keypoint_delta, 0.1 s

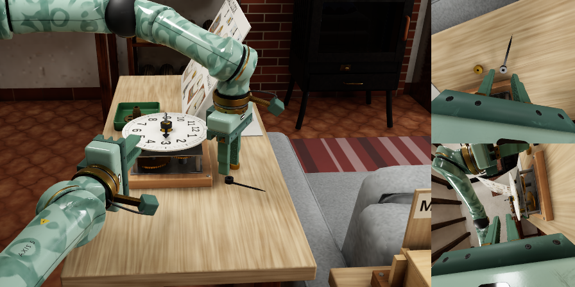R -139 395 759, 26 -1 96, -1 100 1, 14. L 32 480 854, -1 100 2, -43 1 -90, 36. Base. Camera 1304, 1 46 89, 100 -1 0

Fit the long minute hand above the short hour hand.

R499500501 L499510501503499499502499499 B500500500
